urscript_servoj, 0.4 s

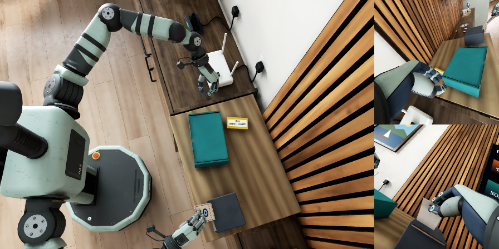R joints 85 70 55 114 -45 -2 -91, 526 -183 142, 58 67 -46, 51 14 85, 0, tips 12 34 105, 18 44 105, 3 43 106, -10 43 102. L joints 124 56 48 82 31 -38 -63, 562 275 159, -16 -40 -90, -88 46 -5, 15, tips 12 -26 104, 18 -53 105, 4 -53 105, -10 -54 102. Torso joints 661. Base. Camera 483 -204 1135, 1 33 -94, 100 -1 0
servoj([1.4863, 1.2258, 0.9529, 1.9852, -0.7783, -0.0410, -1.5910]) # right
rq_move(255) # right
set_thumb([0.012, 0.034, 0.105]) # right
set_index([0.018, 0.044, 0.105]) # right
set_middle([0.003, 0.043, 0.106]) # right
set_ring([-0.010, 0.043, 0.102]) # right
servoj([2.1611, 0.9791, 0.8440, 1.4328, 0.5390, -0.6698, -1.1071]) # left
rq_move(208) # left
set_thumb([0.012, -0.026, 0.104]) # left
set_index([0.018, -0.053, 0.105]) # left
set_middle([0.004, -0.053, 0.105]) # left
set_ring([-0.010, -0.054, 0.102]) # left
set_torso([0.661])
set_base([0.000, 0.000, 0.0000])

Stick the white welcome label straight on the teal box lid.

servoj([1.4504, 0.9946, 1.0326, 2.0604, -0.7837, 0.2971, -1.6840]) # right
set_thumb([0.013, 0.042, 0.103]) # right
set_index([0.018, 0.040, 0.104]) # right
set_middle([0.003, 0.039, 0.104]) # right
set_ring([-0.010, 0.042, 0.102]) # right
servoj([2.1627, 0.9797, 0.8438, 1.4340, 0.5401, -0.6695, -1.1070]) # left
set_thumb([0.012, -0.025, 0.104]) # left
set_base([0.000, 0.000, -0.0004])
